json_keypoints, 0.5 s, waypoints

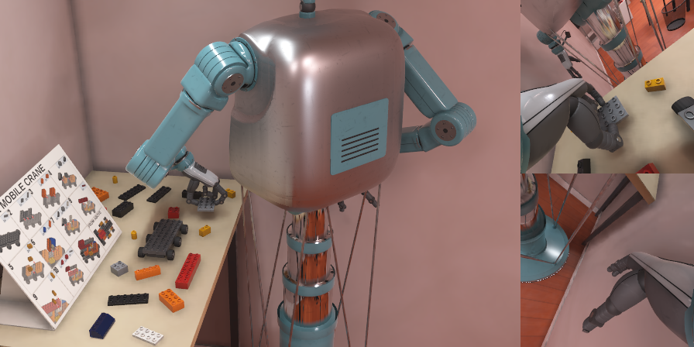R 93 -275 -11, -28 -30 -91, 87 33 -38, 96, tips 15 -12 123, 21 106 124, 4 106 125. L 305 136 32, -1 0 -100, 62 79 0, 26, tips 17 -19 107, 16 -76 107, 6 -44 63. Base. Camera -1142 999 982, 72 -53 -45, -59 -80 -1
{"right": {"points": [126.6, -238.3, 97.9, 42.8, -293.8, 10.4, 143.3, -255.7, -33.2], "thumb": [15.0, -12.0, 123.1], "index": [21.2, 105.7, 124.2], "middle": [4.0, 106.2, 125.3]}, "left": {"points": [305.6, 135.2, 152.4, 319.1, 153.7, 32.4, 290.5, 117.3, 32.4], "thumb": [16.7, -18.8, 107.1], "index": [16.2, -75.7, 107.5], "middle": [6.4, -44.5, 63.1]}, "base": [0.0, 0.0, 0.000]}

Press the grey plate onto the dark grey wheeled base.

{"right": {"points": [126.5, -238.2, 98.0, 42.7, -293.7, 10.5, 143.2, -255.6, -33.1], "thumb": [15.0, -11.9, 123.1], "index": [21.2, 105.6, 124.3]}, "left": {"points": [269.1, 237.2, 178.9, 263.7, 251.9, 58.9, 266.5, 220.7, 59.1], "thumb": [17.2, -33.1, 103.1], "index": [18.3, -60.6, 102.2], "middle": [6.4, -44.6, 63.1]}, "base": [0.0, -0.1, 0.000]}
